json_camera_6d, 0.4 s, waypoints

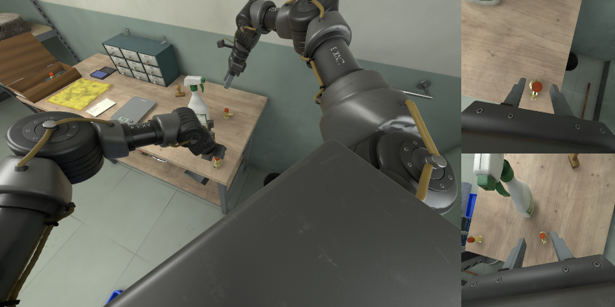R -20 -335 759, -42 52 74, -3 -83 56, 50. L -61 -1 694, 15 18 97, 93 30 -20, 50. Base. Camera 1558, 0 -56 -83
{"right": {"position": [-0.020, -0.335, 0.759], "rotation": [-0.909, -0.215, -0.358, -0.027, -0.825, 0.564], "gripper": 0.050}, "left": {"position": [-0.061, -0.001, 0.694], "rotation": [0.327, -0.937, 0.125, 0.932, 0.298, -0.205], "gripper": 0.050}, "base": [0.000, 0.000, 0.000]}

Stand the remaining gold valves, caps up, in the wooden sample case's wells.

{"right": {"position": [-0.022, -0.255, 0.878], "rotation": [-0.903, -0.188, -0.386, -0.066, -0.827, 0.559], "gripper": 0.050}, "left": {"position": [-0.061, 0.004, 0.700], "rotation": [0.327, -0.937, 0.124, 0.933, 0.298, -0.204], "gripper": 0.050}, "base": [0.000, 0.000, 0.000]}
